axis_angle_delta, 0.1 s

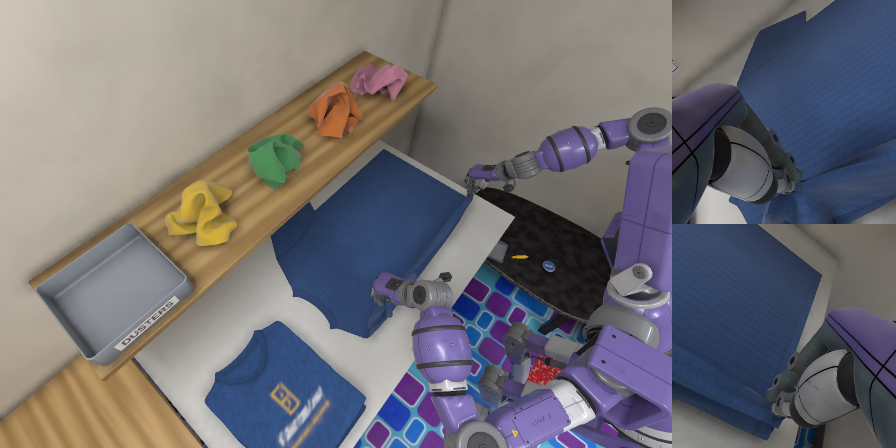R 560 -258 844, 0 0 -100, 100 0 0, 0, tips 14 45 124, 22 51 126, 5 52 126, -13 47 122. L 549 275 889, 0 0 -100, -100 0 0, 0, tips 12 -45 124, 21 -48 125, 5 -53 126, -12 -47 122. Base. Camera 409 660 1826, 36 -42 -83, -76 -65 0

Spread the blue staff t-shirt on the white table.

right position: 0.0 0.0 0.0; rotation: -0.25 -0.91 -0.34 0.1; thumb: 0.8 4.0 -2.6; index: -0.4 -2.7 -1.5; middle: 0.0 -1.5 -0.8; ring: 0.0 0.1 0.0
left position: 0.0 0.0 0.0; rotation: 0.18 -0.94 0.29 0.2; thumb: 0.9 -4.1 -2.7; index: -0.3 2.5 -1.4; middle: 0.0 1.5 -0.8; ring: 0.0 -0.1 0.0
